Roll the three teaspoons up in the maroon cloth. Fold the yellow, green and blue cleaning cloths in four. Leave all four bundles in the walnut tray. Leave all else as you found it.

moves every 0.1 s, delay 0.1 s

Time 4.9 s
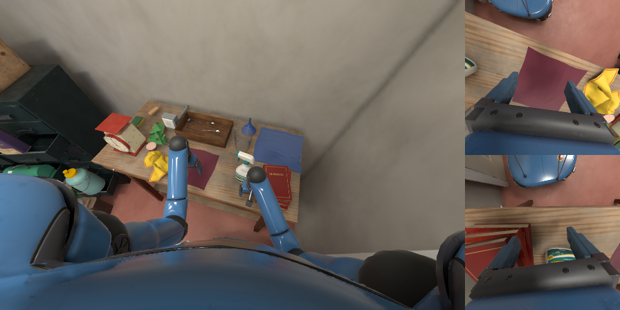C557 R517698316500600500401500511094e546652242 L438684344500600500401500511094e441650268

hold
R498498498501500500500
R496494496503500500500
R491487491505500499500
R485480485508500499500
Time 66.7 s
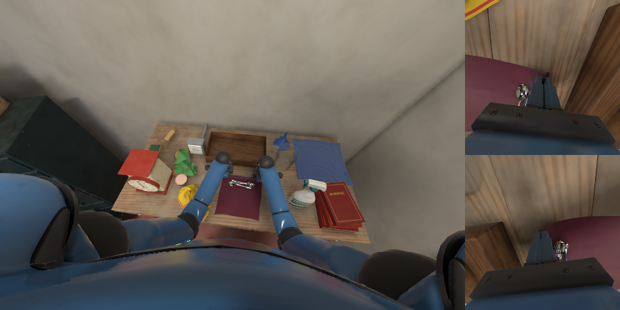C557 R532709344501599514489514402002e545650257 L483709350501599514512486598006e450650268

R499499496508500499500 L499498496508500499500
R499497495512500498500 L500497494512500499500
R499496494513500498500 L500497493513500498500
R499497494513500499500 L499497494513500498500
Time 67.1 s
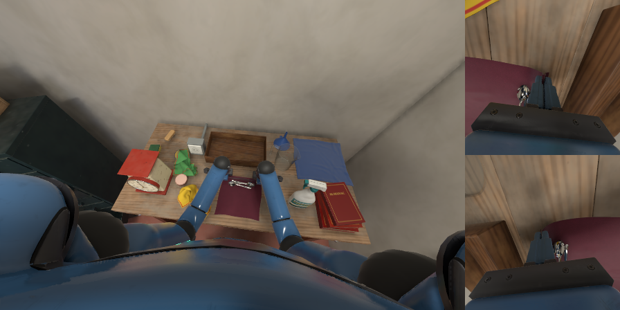C557 R532708342503596527489527405002e546652246 L483708348503596527511473595006e447652258

R499498494513500499500 L499497494513500498500
R500498495513500498500 L499498494513500498500
R499499495513500498500 L499500495513500499500
R499500494513500499500 L499500494512500499500
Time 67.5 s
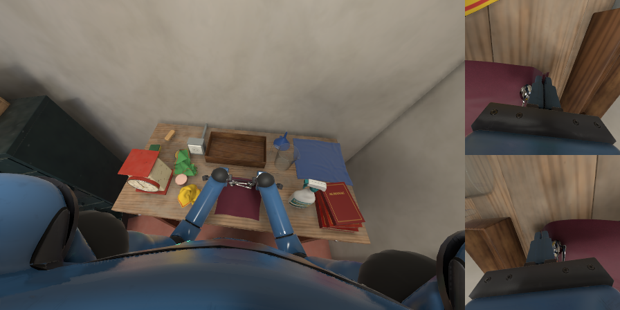C557 R531707340505589546490546412002e549653234 L482707346506589546510454588007e441653247

R499501493513500499500 L499500493512500498500
R500501493513500499500 L499501493513500498500
R499501493513500498500 L499501494513500498500
R499501493513500498500 L499501494513500498500
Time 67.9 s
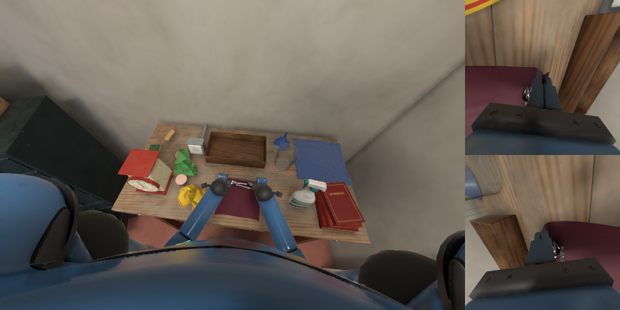C557 R531708337507578562491563423002e552652224 L482708343507578562509438578007e436652238

R499502493512500499500 L499502493513500499500
R500502494512500499500 L499502493513500499500
R500502494512500498500 L499502494512500498500
R499503493512500498500 L499503493512500499500
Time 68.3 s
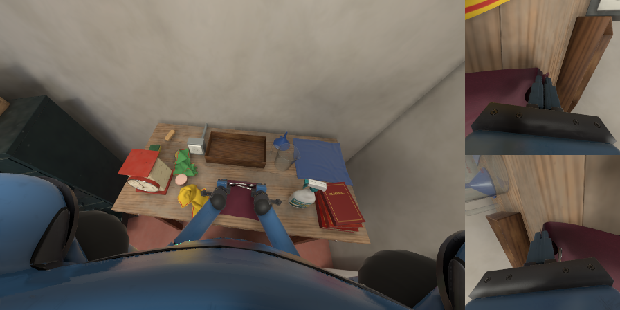C557 R531708334509564576492576436002e556651218 L482708340509564576507423564007e430651232

R499503493513500499500 L499503493512500499500
R499503493512500499500 L499503493512500498500
R499502494509500499500 L499502495509500499500
R500501497505500499500 L499501497505500499500
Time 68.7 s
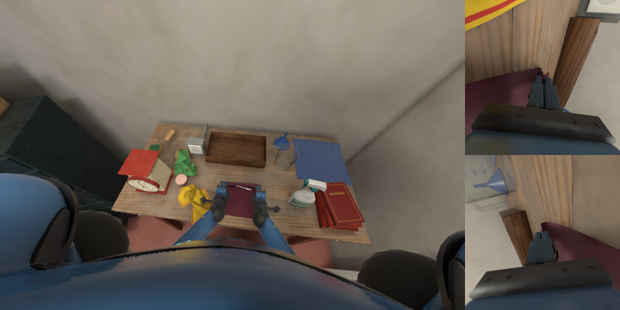C557 R530709332510551585494586449002e559650215 L481709337510551585506414551007e427650231

R500500499502500500500 L500500499
hold
hold
hold
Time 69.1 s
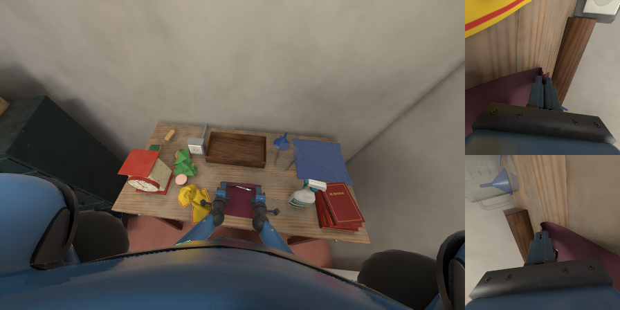C557 R530710331510547588494588453002e560650215 L481710336511547588505412547006e426650230

R500500499 L500499499
R500500498 L500499498
L500500497501499501500
R500499498500500499500 L500500497
L500500499500500500500
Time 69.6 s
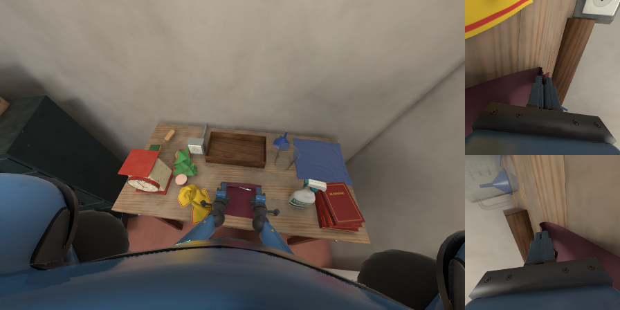C557 R530710330510547588494588453002e560650215 L481710336510546588506411546006e426650231

R500500500
hold
hold
R500500500500500500526 L499500500500500500521
hold
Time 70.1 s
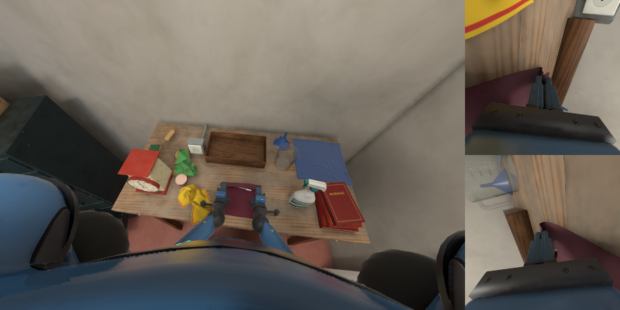C557 R530710330510547588495588453002e560650215 L481710335510547588505412546006e426650230

hold
hold
hold
hold
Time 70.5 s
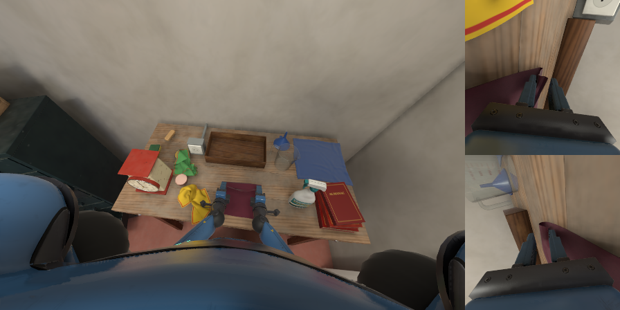C557 R530710330510547588495588453028e560650215 L481710335510547588505412546027e426650230

hold
hold
R500499498 L500499498
R500498496 L500498496499500500500
R499497492498500501500 L500497492498500500500
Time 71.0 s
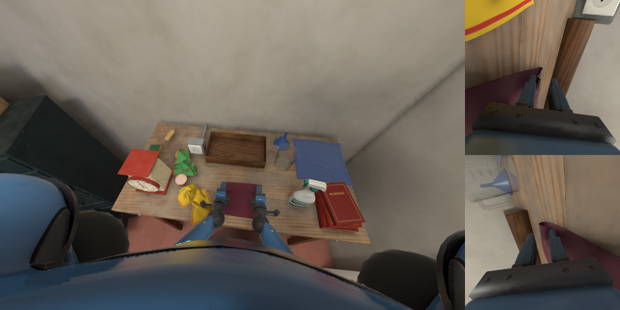C557 R530710329510547588495588453028e561649214 L481710335510547588505412547027e425650230

R499496490496500501500 L500496490496501501500
R499495490494500501500 L499495490494500501500
R499494491492500501500 L499493492492500501500
R500493493490500501500 L499492493489500501500
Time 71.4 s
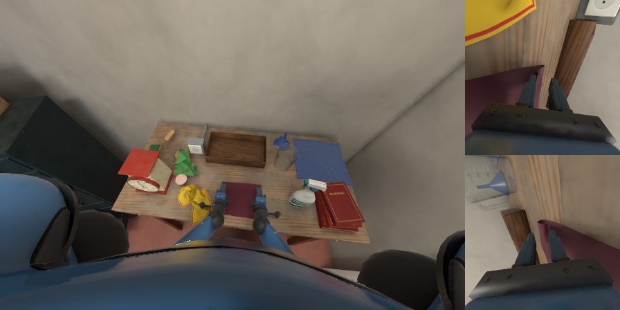C557 R530707325510555583493584446028e563648211 L481707331510555583507416555027e422649228

R500492494488500501500 L499492494488500502500
R499493496490500501500 L500494496491500501500
R499496498494500501500 L500496498494500500500
L500498499
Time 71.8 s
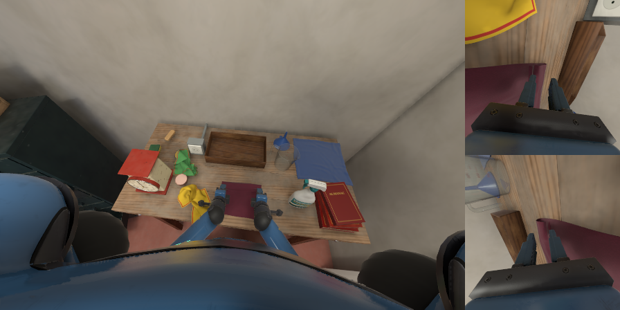C557 R530705323509566574492575434028e562648210 L481705328509566574508425566027e423648227

R500499500
hold
hold
R499500501497500500540 L501500501497500501540
R498499502494500501540 L502499502494500501540
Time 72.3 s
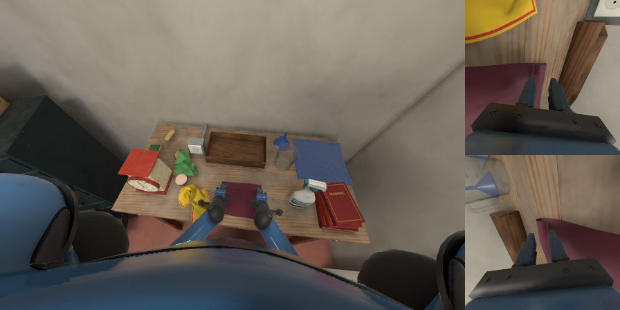C557 R529705323509567574492574433028e561649211 L481705328509567574508426567027e424649228

R497498505490500501540 L504498504490500501540
R495498507486500501540 L506497505486500502540
R494497507484500502530 L507497505484500502535
R494497507483500502500 L507497506484500502500
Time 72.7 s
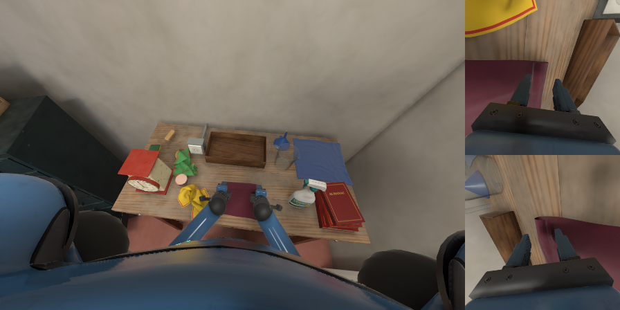C557 R528704325508577564491564424057e558650216 L482704330507577563509436577051e428650231

R494498507483500502500 L507498506484500502500
R494500506484500502500 L507500505484500502500
R494503507484500502500 L507503505484500502500
R494506507484500502500 L507506505483500502500
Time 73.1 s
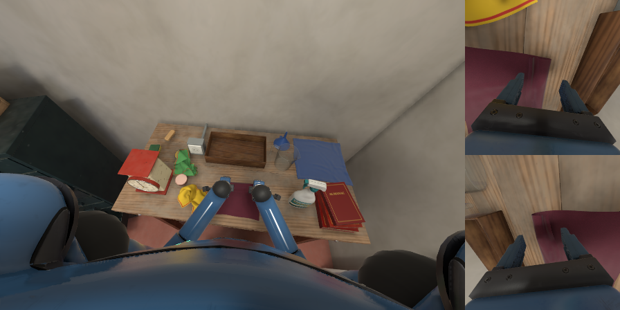C557 R525703328505592539490540409072e550653232 L486703332504592540511460591072e440653245

R494507507484500502500 L506507505483500502500
R494508507484500502500 L507508506484500502500
R494508507484500502500 L507509506484500502500
R495507507484500501500 L506507505485500502500
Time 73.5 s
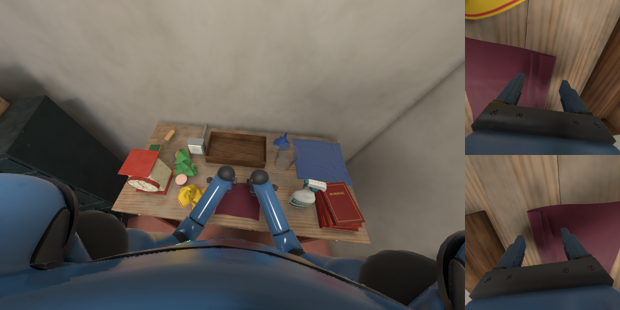C557 R522706331502598519489519402072e546652244 L489706335502598518512482598072e446652255

R496505505488500501500 L505504504489500501500
R497503503493500501500 L503502502493500501500
L501501500
L500500499499500500500
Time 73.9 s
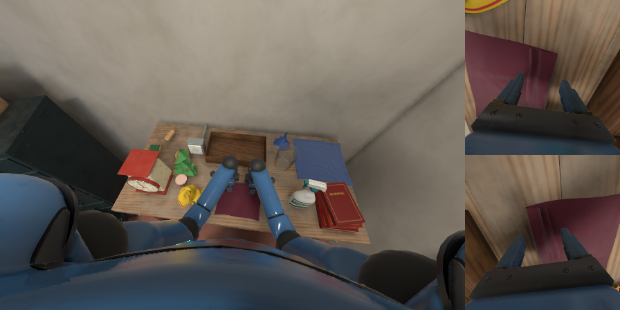C557 R521709333500600500489500401072e542650256 L491709336500600500512500599072e452650266

hold
hold
R500501500 L500501500
R500503500 L500503500
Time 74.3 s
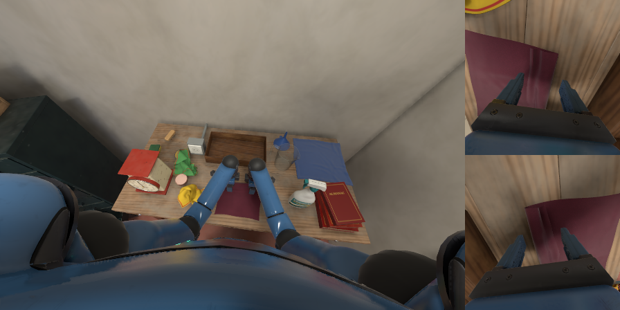C557 R521709333500600500489500401072e543650256 L491709337500600500512500599072e452650267

R500505500 L500506500
R500507500 L500507499
R499508499 L500507499
R499508499 L500508499501499500500
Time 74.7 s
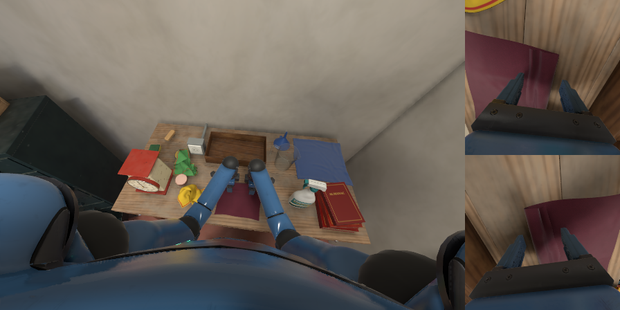C557 R521711333500600500489500401072e542650256 L491711336500600499512501599072e452650267

R500508499 L500508499
R500507500 L500508500
R500505500 L500506500
R500503500 L500503500
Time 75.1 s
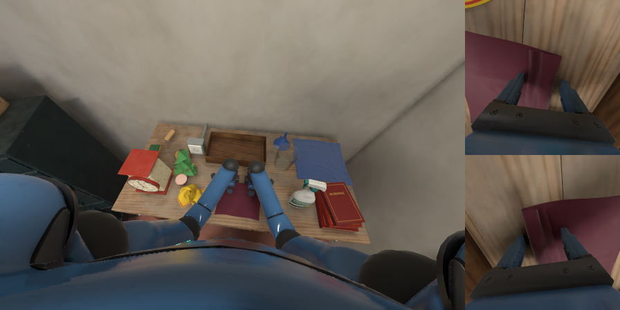C557 R520715333500600500489500401072e542650256 L491716336500600500511500599072e452650266

R500502499
hold
hold
hold
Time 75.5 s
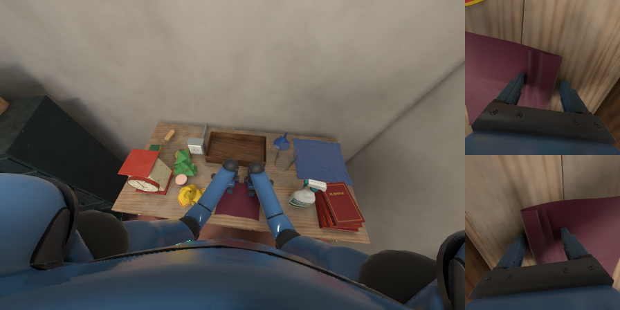C557 R520716332500600500489500401072e542650256 L491716336500600500511500599072e452650266

R500499500500500500497 L500500500500500500497
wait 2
R500500500
R500500500500500500497
hold
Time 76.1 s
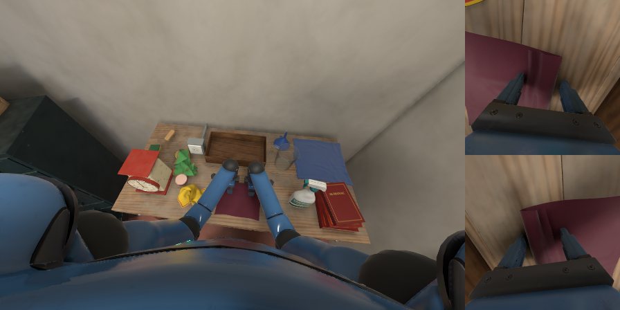C557 R520716332500600500489500401069e542650256 L491716336500600500511500599072e452650266

R500500500500500500497
hold
R500499500500500500497 L500500499500500500497
hold
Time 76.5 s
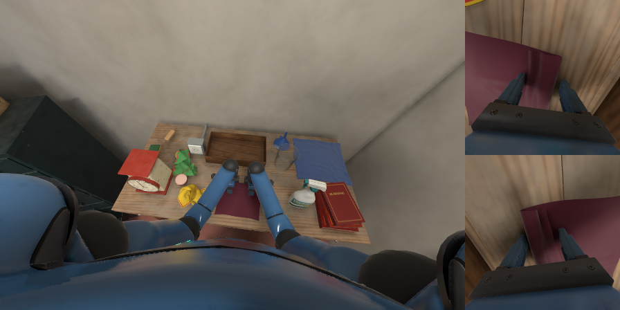C557 R521716332500600500489500401061e542650256 L491716336500600500511500599066e452650266

R500500500500500500497 L500499500500500500497
hold
R500500500500500500497 L500500500500500500497
hold
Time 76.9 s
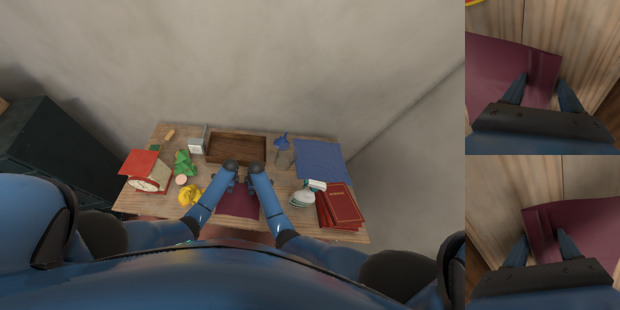C557 R521716333500600500489500401055e542650256 L491716336500600500511500599060e452650266

R500499500500500500497 L500500500500500500497
hold
R500500500500500500497 L500499500500500500497
hold
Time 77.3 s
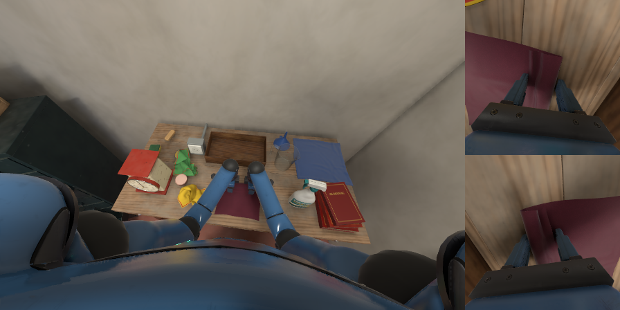C557 R521716333500600500489500401049e542650256 L491716336500600500511500599054e452650266

R500500500500500500497 L500500500500500500497
hold
R500499499500500500497 L500500500500500500497
hold
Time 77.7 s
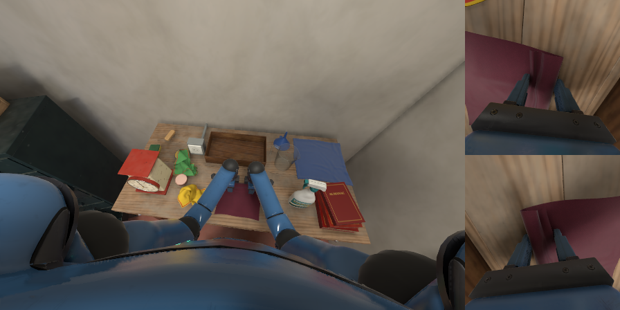C557 R521716333500600500489500401043e542650256 L491716336500600500511500599048e452650266

R500500500500500500497 L500500500500500500497
hold
R500500500500500500497 L500499500500500500497
hold
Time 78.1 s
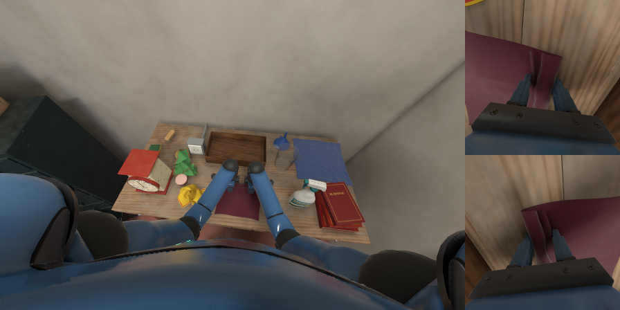C557 R521716333500600500489500401037e542650256 L491716336500600500511500599042e452650267

R500500500500500500497 L500500500500500500497
hold
R500500500500500500497 L500500499500500500497
hold
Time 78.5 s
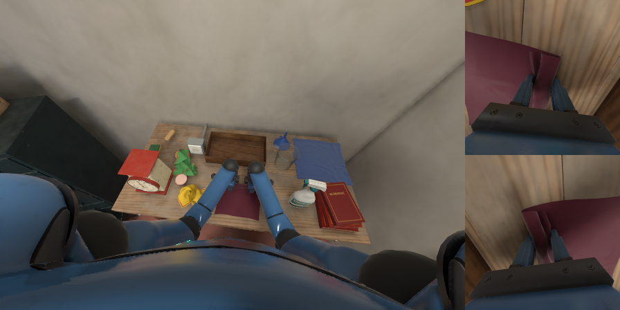C557 R521716333500600500489500401031e542650256 L491716336500600500511500599036e452650267

R500500500500500500497 L500500500500500500497
hold
L500500500500500500497
hold
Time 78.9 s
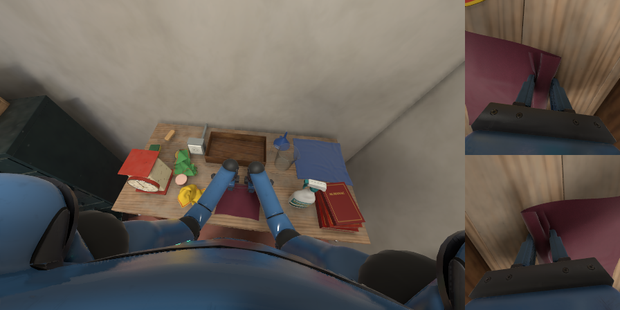C557 R521716333500600500489500401031e542650256 L491716336500600500511500599033e452650267

L500499500500500500497
hold
L500500500
hold
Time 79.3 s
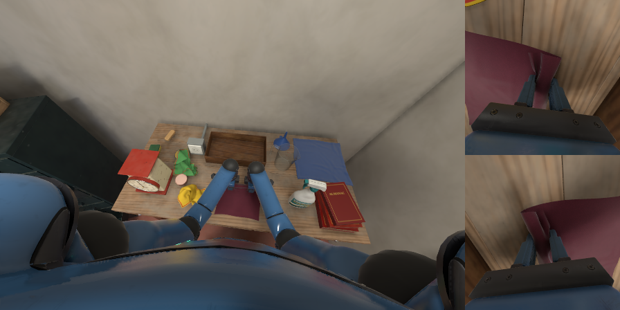C557 R521716333500600500489500401031e542650256 L491716336500600500511500599030e452650267

hold
hold
R500499500500501500514 L500500500500500500514
hold
R500500500500500500500
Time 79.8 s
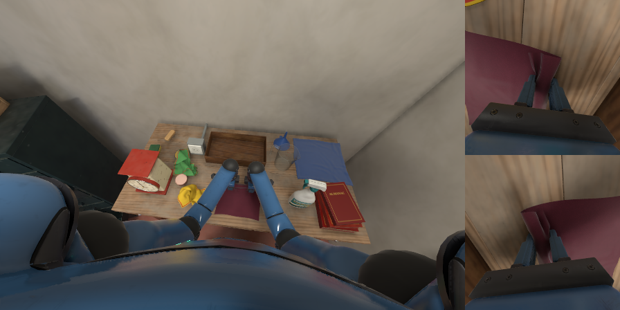C557 R521716333500600500488500401031e542650256 L491716336500600500511500599030e452650267

hold
hold
hold
hold
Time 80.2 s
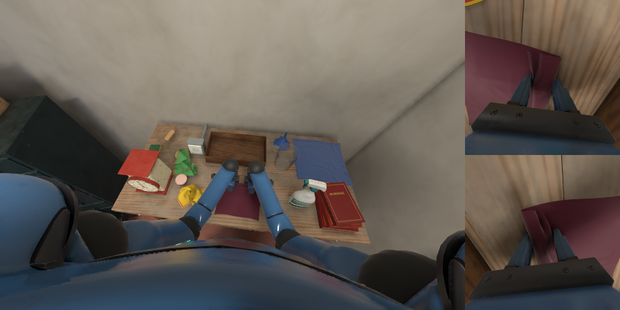C557 R521716333500600500488500401045e542650256 L491716336500600500511500599044e452650267

hold
hold
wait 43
R500495499 L500495499
R500489498 L499490498
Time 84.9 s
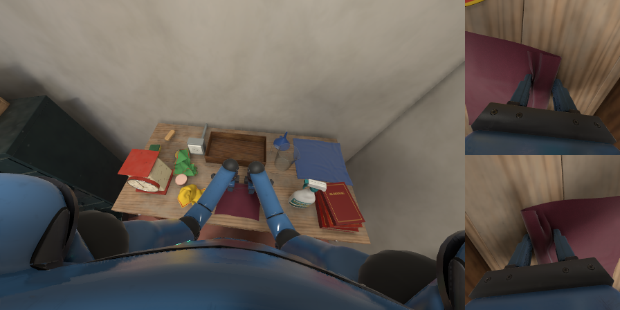C557 R521716333500600500488500401045e542650256 L491716336500600500511500599044e452650267

R501483495 L497483495
R502479490 L495479490
R503482482 L491482483500500499500
R503488475 L488487477
